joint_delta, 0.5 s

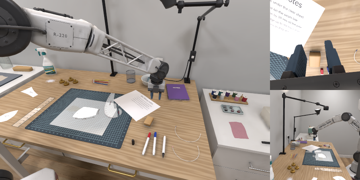R joints -8 -3 51 74 0 58 -38, 837 114 117, 1 1 -100, 72 -70 0, 36. Camera 384 -425 624, 41 73 -55, 86 -51 -3

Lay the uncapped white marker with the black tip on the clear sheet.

R575426527566499487430500
